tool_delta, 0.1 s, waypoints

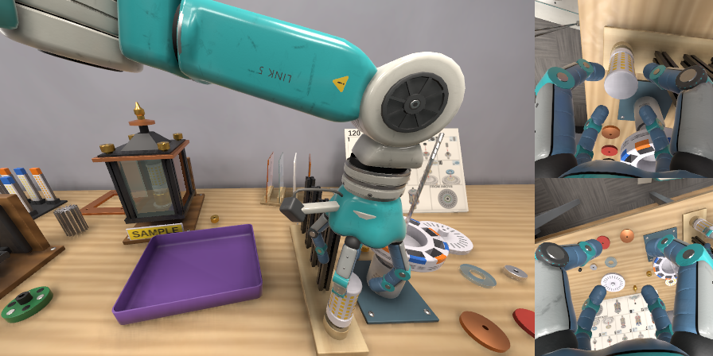R 353 -24 59, 0 100 1, -51 0 86, 60, tips 0 -36 123, 36 0 123, 0 37 123, -37 0 123. L 113 218 176, 0 100 0, -80 0 60, 54, tips 0 34 123, 33 0 123, 0 -33 123, -33 0 123. Base. Head 8 24. Camera 1127, 0 41 91, 100 0 0

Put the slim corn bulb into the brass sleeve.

R500500500500500499499t500501500i500500500m500500500r500500500 L500498505500499500495t500496500i496500500m500504500r504500500 B500500500 E499500
